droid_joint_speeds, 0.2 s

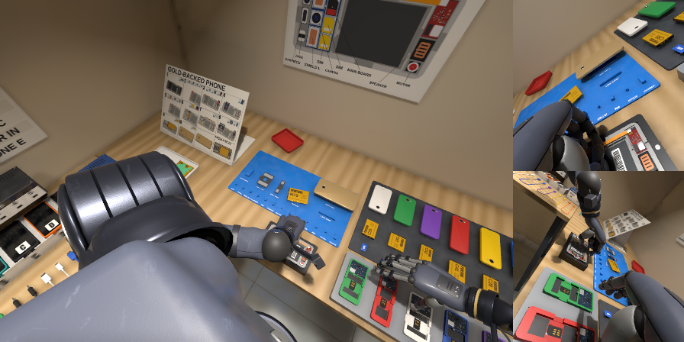R joints 26 25 -35 85 84 -76 -73, 460 -65 89, -4 26 -97, -13 96 26, 96, tips 15 -12 123, 21 106 124, 4 106 125, -13 107 122, -28 104 102. L joints -12 33 -36 119 -20 -71 75, 370 205 17, 9 -3 -100, -92 -39 -7, 0, tips 18 -39 106, 20 -49 107, 7 -44 66, -10 -41 59, -22 -41 54. Torso joints 813. Base. Head 51 51. Camera 97 59 715, 39 49 -78, 78 -62 0

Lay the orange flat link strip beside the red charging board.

[0.00, 0.00, 0.00, 0.00, 0.00, 0.00, 0.00, 0.00, 0.000, 0.000, 0.000, 0.000, 0.000, 0.000, 0.000, 0.000, 0.000, 0.000, 0.000, 0.000, 0.000, 0.000, 0.000, -0.02, 0.00, 0.00, 0.04, -0.06, -0.01, 0.01, 1.00, 0.000, 0.000, 0.000, 0.000, 0.000, 0.000, 0.000, 0.000, 0.000, 0.000, 0.000, 0.000, 0.000, 0.000, 0.000, 0.000, 0.000, 0.000, 0.00, 0.00, 0.00]
